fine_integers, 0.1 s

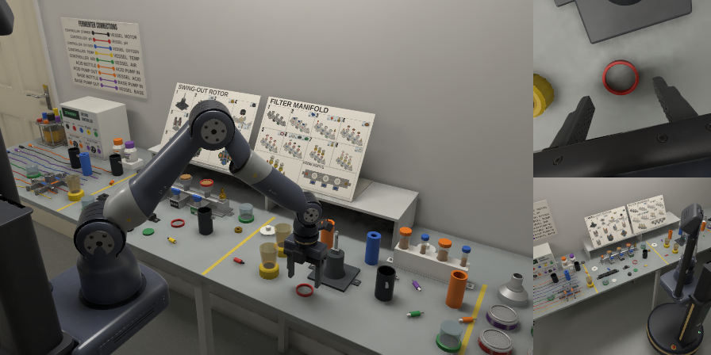R 416 -360 52, 0 1 -100, -1 -100 -1, 73. Base. Camera -505 -830 853, 76 49 -43, 54 -84 -1
41569,-36004,5240,-31353,89,4,7284,0,0,0

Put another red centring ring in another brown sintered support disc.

41555,-35971,4981,-31379,109,-8,7284,-4,13,-1
